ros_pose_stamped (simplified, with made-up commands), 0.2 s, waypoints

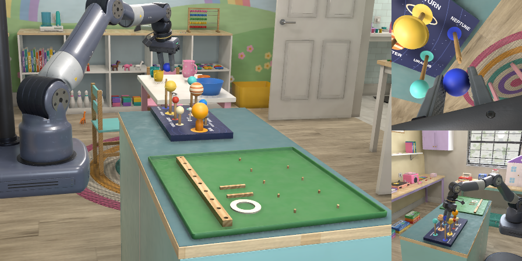R 515 516 191, 19 22 -96, -76 65 0, 34. Base. Camera 104 -1400 523, 26 92 -29, 97 -26 3
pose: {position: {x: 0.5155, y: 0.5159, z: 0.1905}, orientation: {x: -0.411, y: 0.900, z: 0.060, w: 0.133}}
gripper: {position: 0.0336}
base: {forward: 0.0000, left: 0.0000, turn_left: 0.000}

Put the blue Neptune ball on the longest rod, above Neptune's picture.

pose: {position: {x: 0.5139, y: 0.5278, z: 0.1774}, orientation: {x: -0.410, y: 0.900, z: 0.062, w: 0.134}}
gripper: {position: 0.0000}
base: {forward: 0.0000, left: 0.0001, turn_left: 0.000}
